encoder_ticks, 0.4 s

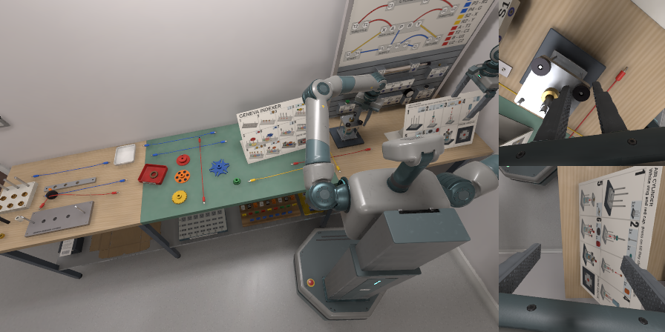R joints 141 65 -112 99 -65 111 -56, 487 -465 345, 0 0 -100, 100 1 0, 128. L joints 113 0 -110 79 -63 77 34, 604 -95 155, 0 0 -100, -61 -80 0, 35. Torso joints 604. Base. Camera -381 449 1192, 58 6 -82, -1 -100 -8
3651,2788,774,3178,1305,3309,1416,128,3336,2053,801,2950,1332,2923,2439,35,604,0,0,2048

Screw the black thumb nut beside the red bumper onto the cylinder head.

3650,2788,774,3179,1305,3308,1416,128,3400,2025,700,2953,1429,2848,3066,35,605,0,0,2048
